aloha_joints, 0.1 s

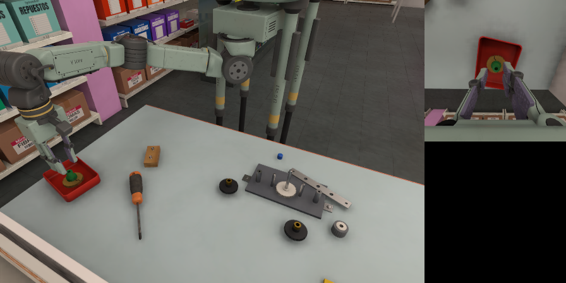R joints 46 102 -82 64 -82 102 -78, 837 -144 79, -1 1 -100, 99 14 0, 31. Torso joints 598. Base. Camera 1002 440 520, -64 -45 -63, -57 82 0
[0.804, 1.776, -1.433, 1.115, -1.437, 1.786, -1.368, 0.26, 0.598, 0.000, 0.000, 0.000]

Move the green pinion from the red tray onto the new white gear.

[0.807, 1.767, -1.440, 1.122, -1.448, 1.771, -1.368, 0.26, 0.598, 0.000, 0.000, 0.000]
